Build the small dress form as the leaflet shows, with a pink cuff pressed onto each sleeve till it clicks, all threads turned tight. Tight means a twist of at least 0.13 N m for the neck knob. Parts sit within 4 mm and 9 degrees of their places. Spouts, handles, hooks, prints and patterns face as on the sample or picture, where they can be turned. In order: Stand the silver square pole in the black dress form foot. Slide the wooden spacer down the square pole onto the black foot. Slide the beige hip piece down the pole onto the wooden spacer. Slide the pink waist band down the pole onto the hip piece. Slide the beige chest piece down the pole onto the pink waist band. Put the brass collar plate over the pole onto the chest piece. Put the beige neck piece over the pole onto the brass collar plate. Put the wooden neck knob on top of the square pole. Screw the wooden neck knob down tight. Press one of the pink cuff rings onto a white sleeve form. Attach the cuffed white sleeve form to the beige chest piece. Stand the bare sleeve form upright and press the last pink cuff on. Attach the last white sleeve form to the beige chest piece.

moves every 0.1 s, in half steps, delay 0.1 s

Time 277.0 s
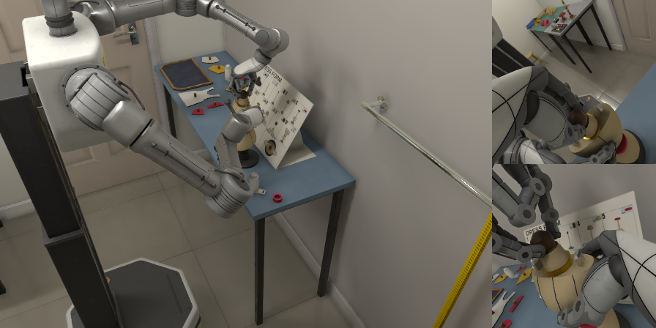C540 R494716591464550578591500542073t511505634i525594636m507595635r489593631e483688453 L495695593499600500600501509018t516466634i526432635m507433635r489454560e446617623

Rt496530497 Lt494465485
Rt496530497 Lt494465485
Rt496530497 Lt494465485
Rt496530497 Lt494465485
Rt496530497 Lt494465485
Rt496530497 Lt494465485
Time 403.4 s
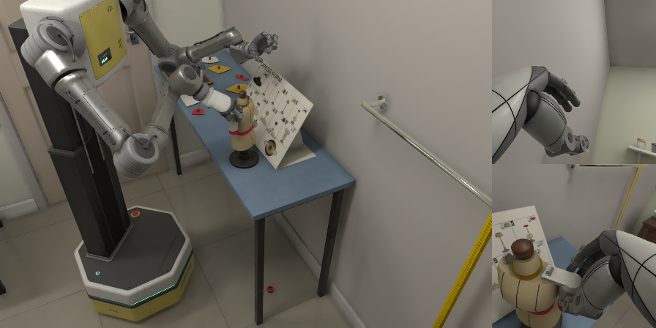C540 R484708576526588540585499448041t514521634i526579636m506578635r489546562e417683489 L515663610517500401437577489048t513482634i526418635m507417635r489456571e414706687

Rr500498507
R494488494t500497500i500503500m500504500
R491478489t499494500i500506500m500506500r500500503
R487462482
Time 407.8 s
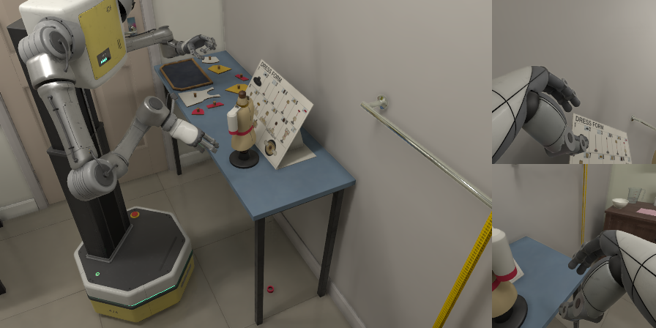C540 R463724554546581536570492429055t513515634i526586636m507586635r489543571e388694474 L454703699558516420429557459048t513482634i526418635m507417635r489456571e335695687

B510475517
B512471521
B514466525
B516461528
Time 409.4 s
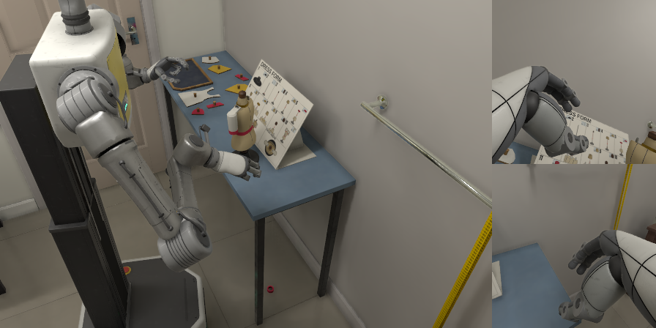C540 R497724517527581552593493464055t513515634i526586636m507586635r489543571e459694415 L430703645586516452452557433048t513482634i526418635m507417635r489456571e326695590

B531431551
B531431551
B530431550
B530433550
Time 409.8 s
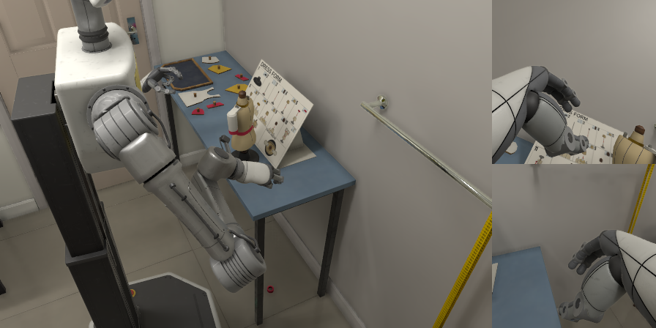C540 R513724508519581555597493478055t513515634i526586636m507586635r489543571e491694402 L427703624592516465463557427048t513482634i526418635m507417635r489456571e333695554

B529435548
B528437546
B526439544
B525442543
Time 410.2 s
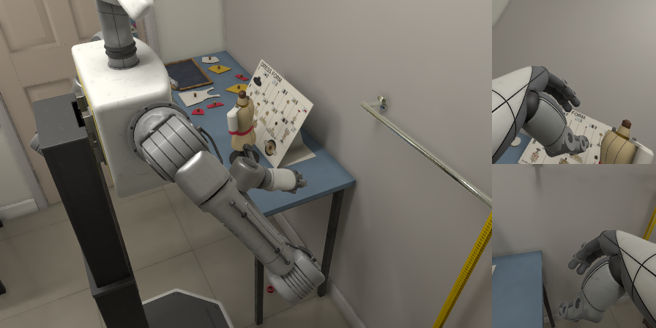C540 R529724501511581557599493492055t513515634i526586636m507586635r489543571e522694393 L428703605596516478473557422048t513482634i526418635m507417635r489456571e344695521

B523446540
B522449537
B520453534
B518457532
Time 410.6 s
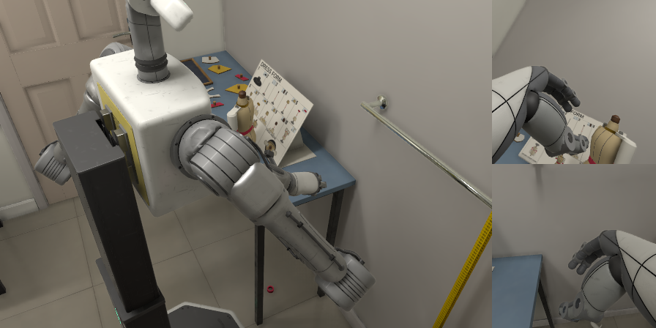C540 R543724498504581558600493504055t513515634i526586636m507586635r489543571e549694389 L430703589598516490482557419048t513482634i526418635m507417635r489456571e357695496

B516462528
B514467524
B512472520
B510477517
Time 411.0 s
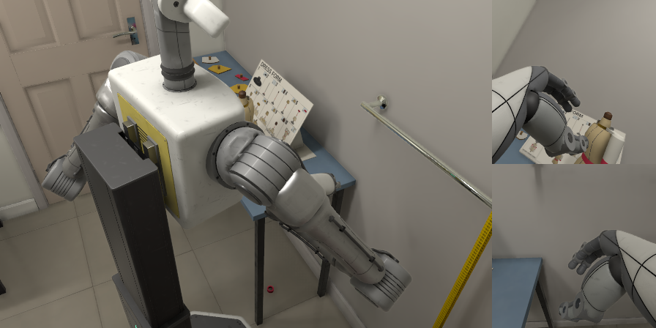C540 R552724496499581559599493511055t513515634i526586636m507586635r489543571e568694389 L433703578599516498489557418048t513482634i526418635m507417635r489456571e368695478

B507482513
B505488509
B503493505
hold
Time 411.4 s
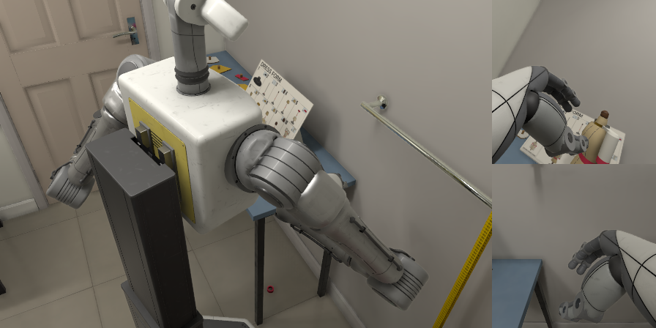C540 R557724496497581558599493515055t513515634i526586636m507586635r489543571e578694389 L434703574599516501492557418048t513482634i526418635m507417635r489456571e374695470

hold
hold
hold
hold
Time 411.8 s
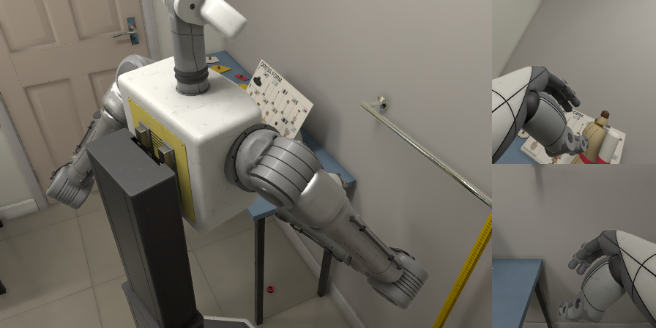C540 R556724496497581558599493515055t513515634i526586636m507586635r489543571e578694389 L434703574599516501492557418048t513482634i526418635m507417635r489456571e374695470

hold
R501500497
R499504498 L499504498
R498510497e500512500 L499512498e500512500
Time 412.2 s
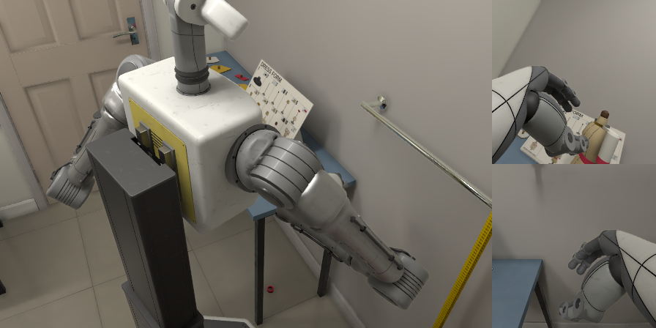C540 R556724496497581558599493515055t513515634i526586636m507586635r489543571e578694389 L434703574599516501492557418048t513482634i526418635m507417635r489456571e374695470

R498518497e501522502 L498518497e499522498
R501526497e501530502 L500522496e497528499
R501530497e500534500 L501528497e500532500
R499536498e500538500 L501538497e500538500
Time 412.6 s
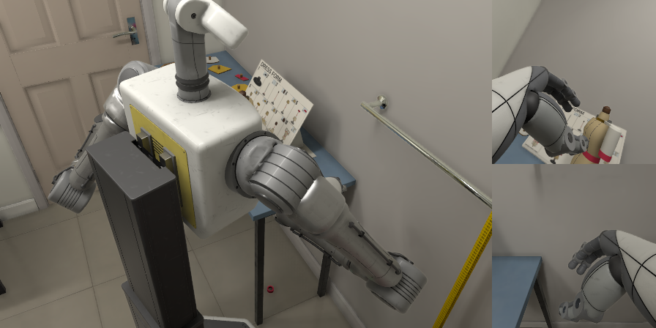C540 R556730496497581558599493515055t513515634i526586636m507586635r489543571e578699389 L434709574599516501492557418048t513482634i526418635m507417635r489456571e374701470

R499544498e499542498 L499544498e503544501
R499550498e496544498 L499548498e504546500
R501548497e496544498 L499548498e503544501
R499544498e499544498 L500544496e503544501
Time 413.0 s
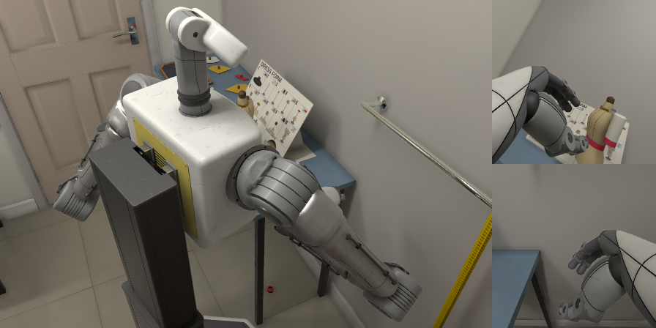C540 R556739496497581558599493515055t513515634i526586636m507586635r489543571e578706389 L434718574599516501492556418048t513482634i526418635m507417635r489456571e375708470

R498542497e500542500 L501540497e500542500
R498540497e500542500 L499538498e498542501
R501540497e500542500 L499538498e498542501
R501540497e500542500 L498540497e500542500
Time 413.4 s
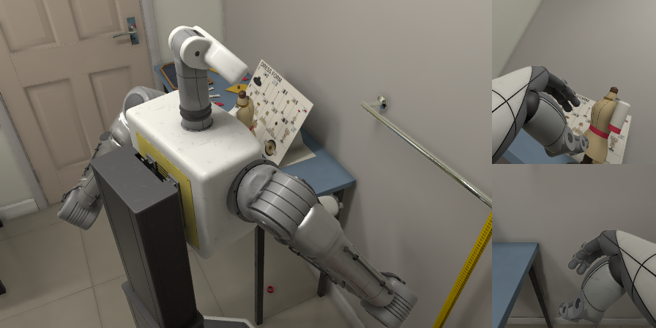C540 R556749496497581558599493515055t513515634i526586636m507586635r489543571e577718389 L434728574599516501492557418048t513482634i526418635m507417635r489456571e375719470

R499542498e500542500 L501542497e500542500
R499540498e500542500 L501540497e500542500
R499538498e501542502 L499536498e500542500
R501540497e500542500 L499540498e500542500
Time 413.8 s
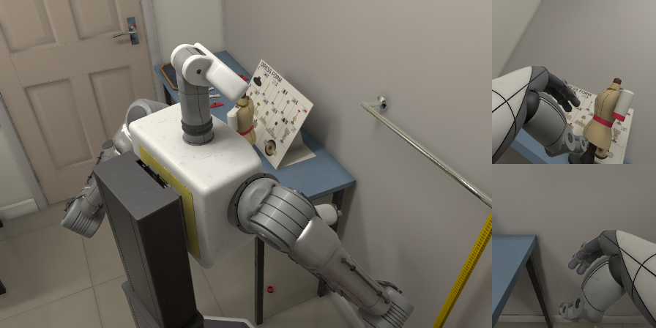C540 R556757496497581558599493515055t513515634i526586636m507586635r489543571e577724389 L434736574599516501492557418048t513482634i526418635m507417635r489456571e375726470

R501540497e500542500 L501540497e500542500
R499538498e500542500 L501538497e499540498
R499542498e500542500 L498540497e500542500
R499542498e500542500 L498542497e500542500
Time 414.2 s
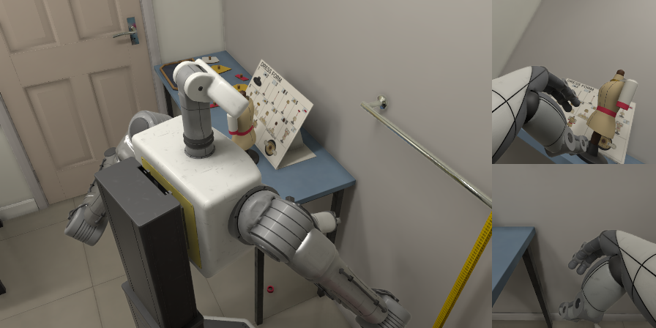C540 R556767496497581558599493515055t513515634i526586636m507586635r489543571e577735389 L434746574599516501492557418048t513482634i526418635m507417635r489456571e375737470

R499540498e500542500 L499540498e500542500
R499538498e500542500 L499538498e498542501
R501540497e500542500 L499538498e498542501
R501542497e500542500 L501542497e500542500
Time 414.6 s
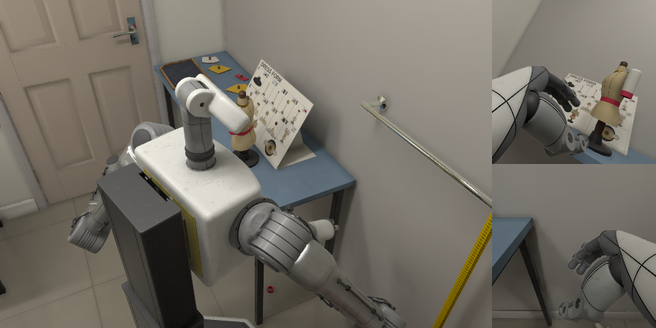C540 R556774496497581558599493515055t513515634i526586636m507586635r489543571e577742389 L434754574599516501492557418048t513482634i526418635m507417635r489456571e375744470

R499542498e500542500 L501542497e500542500
R499540498e500542500 L501540497e500542500
R499538498e500542500 L499536498e500542500
R499540498e500542500 L499540498e500542500
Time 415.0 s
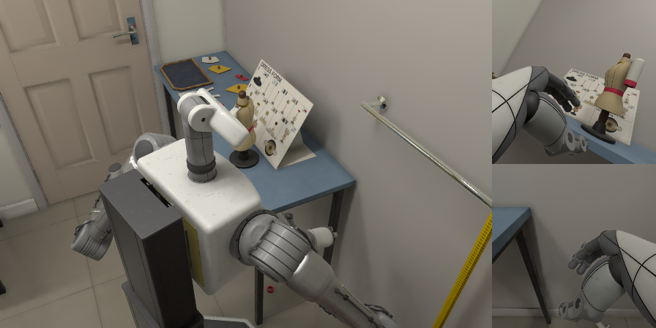C540 R556783496497581558599493515055t513515634i526586636m507586635r489543571e577751389 L434763574599516501492557418048t513482634i526418635m507417635r489456571e375753470

R499540498e500542500 L499540498e500542500
R501542497e500542500 L499540498e500542500
R501542497e500542500 L499540498e500542500
R499542498e500542500 L501542497e500542500
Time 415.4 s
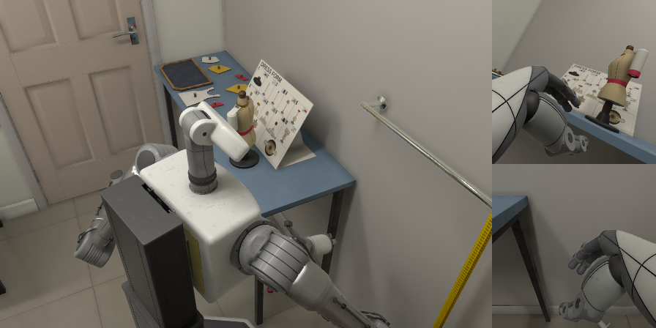C540 R556793496497581558599493515055t513515634i526586636m507586635r489543571e577760389 L434772574599516501492557418048t513482634i526418635m507417635r489456571e375762470

R499540498e500542500 L501540497e500542500
R499538498e500542500 L499538498e500542500
R499538498e500540500 L499536498e498540501
R499540498e500540500 L499538498e500540500
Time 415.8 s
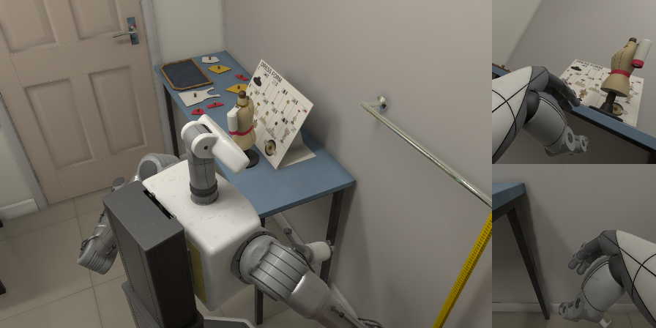C540 R556801496497581558599493515055t513515634i526586636m507586635r489543571e577769389 L434781574599516501492557418048t513482634i526418635m507417635r489456571e375771470

R501540497e500540500 L501540497e500542500
R501540497e500542500 L501540497e500542500
R499540498e500542500 L499540498e500542500
R499540498e500542500 L499540498e500542500
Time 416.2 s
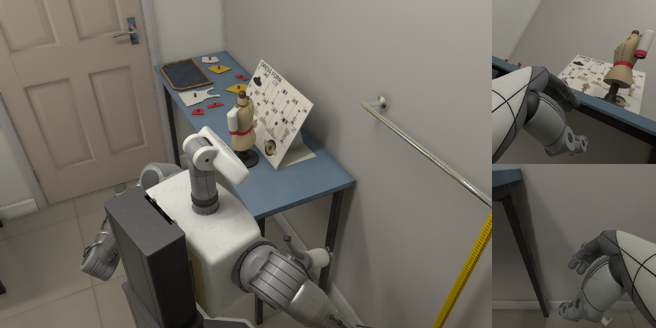C540 R556810496497581558599493515055t513515634i526586636m507586635r489543571e578777389 L434789574599516501492557418048t513482634i526418635m507417635r489456571e375779470

R499538498e501542502 L499538498e498540501
R500532500e504540502 L499532498e496538500
R500526500e505536504 L499526498e495534499
R501520497e504528502 L501520497e497526499
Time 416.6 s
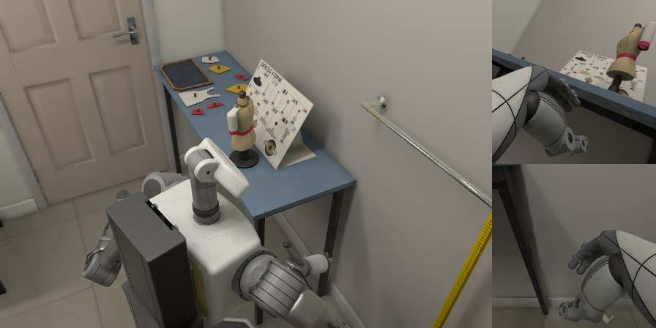C540 R556818496497581558599493515055t513515634i526586636m507586635r489543571e578786389 L434797574599516501492557418048t513482634i526418635m507417635r489456571e375788470

R501512497e500516500 L499512498e500516500
Re500506500 L499506498e500506500
R499502498
hold
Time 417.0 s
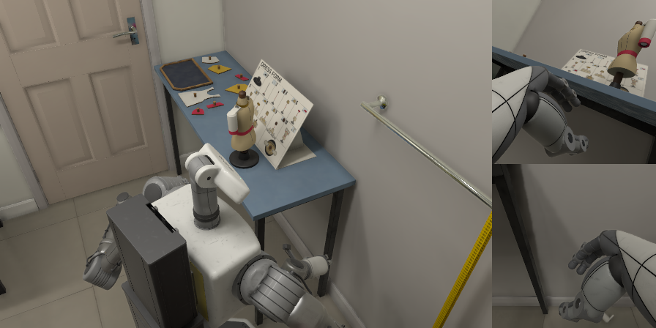C540 R556820496497581558599493515055t513515634i526586636m507586635r489543571e578790389 L434800574599516501492557418048t513482634i526418635m507417635r489456571e374792470

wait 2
R500502500
R500506500e500508500 L499506498e502508499
R499514498e500516500 L499514498e500516500
R499520498e500522500 L500520500e500524500
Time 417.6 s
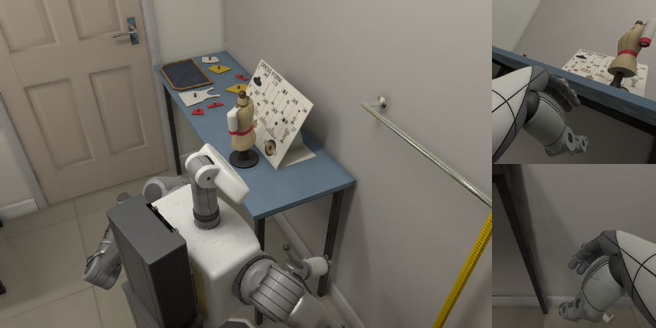C540 R556821496497581558599493515055t513515634i526586636m507586635r489543571e578792389 L434801574599516501492557418048t513482634i526418635m507417635r489456571e374793470

R499526498e500528500 L502526499e500528500
R499534498e500536500 L501532497e500536500
R499540498e500542500 L499538498e500542500
R502546499e499544498 L499544498e502544499
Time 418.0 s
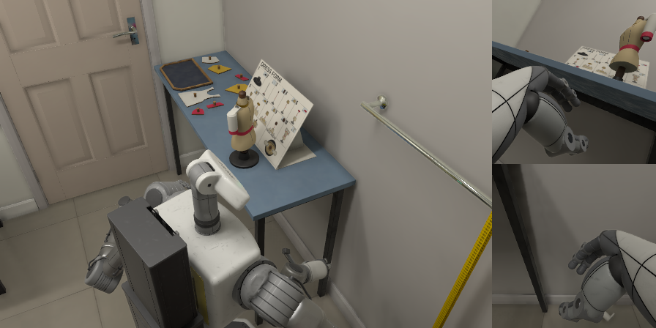C540 R556827496497581558599493515055t513515634i526586636m507586635r489543571e578797389 L434806574599516501492557418048t513482634i526418635m507417635r489456571e374798470

R502550499e498544497 L499552498e505546501
R499550498e496544498 L499552498e505546501
R499544498e499542498 L499544498e501544502
R499540498e500542500 L501538497e498542501
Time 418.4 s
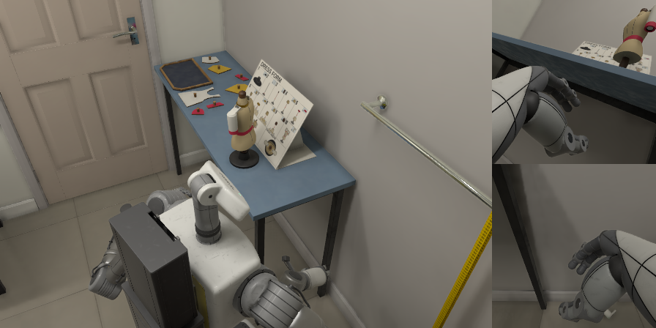C540 R556837496497581558599493515055t513515634i526586636m507586635r489543571e578806389 L434817574599516501492556418048t513482634i526418635m507417635r489456571e375808470

R499542498e500542500 L501540497e500542500
R499540498e500542500 L500538500e500542500
R499540498e500542500 L500538500e500542500
R500542500e500542500 L499540498e500542500
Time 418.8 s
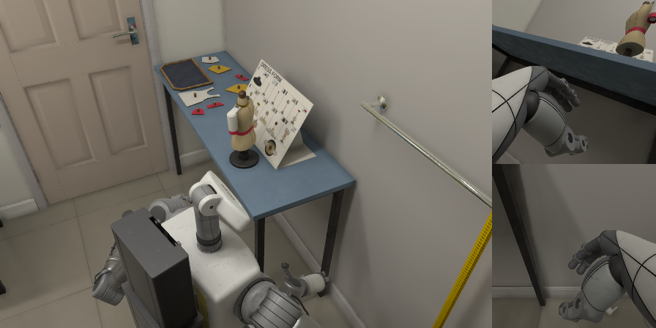C540 R556846496497581558599493515055t513515634i526586636m507586635r489543571e577815389 L434826574599516501492557418048t513482634i526418635m507417635r489456571e375817470

R500540500e500542500 L501540497e500542500
R499538498e500542500 L499538498e498540501
R501540497e500542500 L499542498e500542500
R501542497e500542500 L499540498e500542500
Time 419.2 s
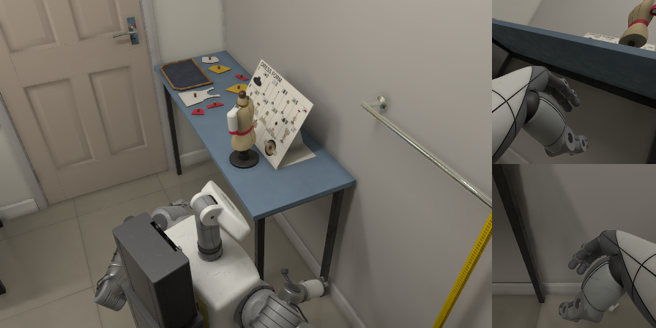C540 R556855496497581558599493515055t513515634i526586636m507586635r489543571e577824389 L434835574599516501492557418048t513482634i526418635m507417635r489456571e375826470

R500540500e500542500 L502538499e500542500
R500538500e500542500 L500538500e498540501
R499542498e500542500 L499542498e500542500
R499542498e500542500 L499542498e500544500
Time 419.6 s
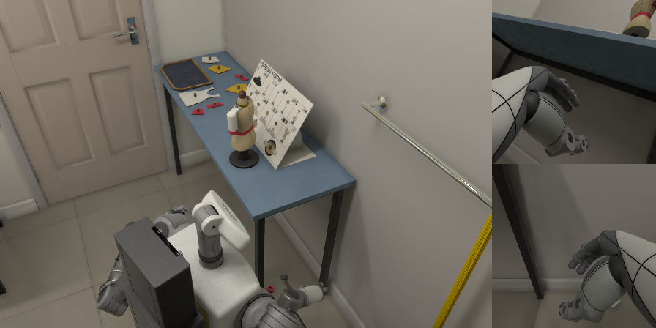C540 R556864496497581558599493515055t513515634i526586636m507586635r489543571e577833389 L434843574599516501492557418048t513482634i526418635m507417635r489456571e375834470

R500540500e500542500 L499540498e500542500
R500538500e500542500 L500538500e500540500
R499540498e500542500 L502538499e500542500
R499542498e500542500 L501542497e500542500
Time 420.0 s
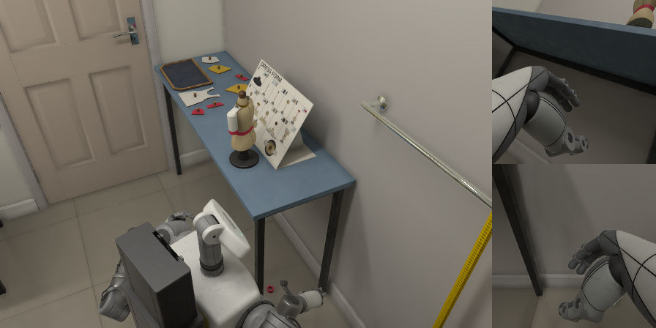C540 R556873496497581558599493515055t513515634i526586636m507586635r489543571e577842389 L434853574599516501492557418048t513482634i526418635m507417635r489456571e375843470

R500542500e500542500 L499542498e500542500
R500540500e500542500 L499538498e500542500
R499540498e500542500 L500540500e500542500
R501540497e502542499 L500540500e500542500
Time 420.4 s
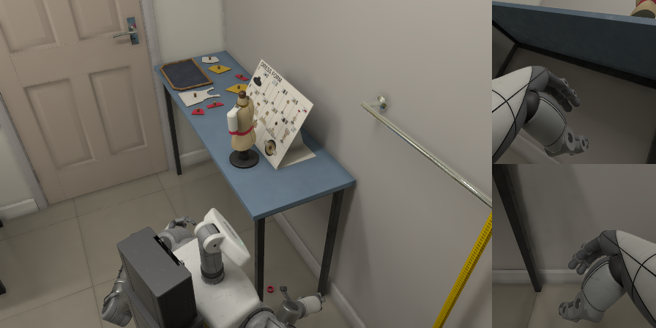C540 R556882496497581558599493515055t513515634i526586636m507586635r489543571e577851389 L434861574599516501492557418048t513482634i526418635m507417635r489456571e375852470

R502540499e500542500 L500540500e500542500
R500542500e500542500 L499540498e500542500
R499542498e500542500 L499542498e500542500
R499540498e500542500 L499540498e500542500
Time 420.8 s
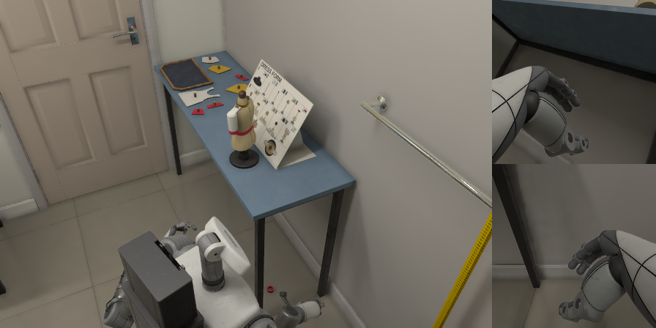C540 R556891496497581558599493515055t513515634i526586636m507586635r489543571e577859389 L434870574599516501492557418048t513482634i526418635m507417635r489456571e375861470

R500538500e500542500 L500538500e500542500
R500540500e500542500 L500538500e500542500
R500540500e500542500 L502540499e500542500
R499540498e500542500 L501540497e499540498
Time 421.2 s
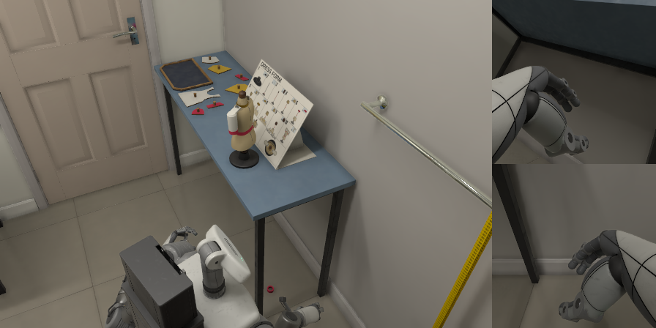C540 R556900496497581558599493515055t513515634i526586636m507586635r489543571e577868389 L434879574599516501492557418048t513482634i526418635m507417635r489456571e375870470

R499540498e500542500 L499538498e499540498
R500540500e500542500 L499538498e500542500
R500540500e501542502 L500540500e500542500
R500536500e503540501 L500536500e497540499
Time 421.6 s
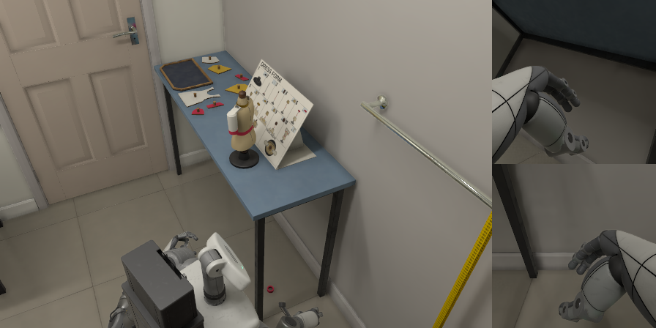C540 R556909496497581558599493515055t513515634i526586636m507586635r489543571e577877389 L434888574599516501492557418048t513482634i526418635m507417635r489456571e375879470

R500530500e504540502 L500530500e495538499
R502524499e504532502 L499524498e495530499
R499518498e503522501 L499518498e497522499
R499510498e500510500 L500510500
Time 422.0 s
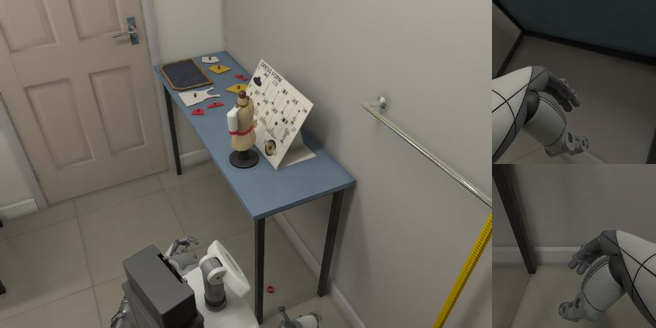C540 R556916496497581558599493515055t513515634i526586636m507586635r489543571e578886389 L434895574599516501492557418048t513482634i526418635m507417635r489456571e374888470

Re500504500
R500500500
hold
hold
R502500499
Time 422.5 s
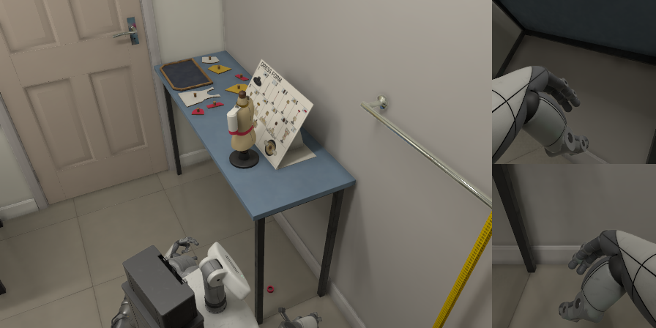C540 R556917496497581558599493515055t513515634i526586636m507586635r489543571e578887389 L434896574599516501492557418048t513482634i526418635m507417635r489456571e374888470

R510506497500502500500
R520514495498506501500
R541526490497512502500
R558538484495518503500
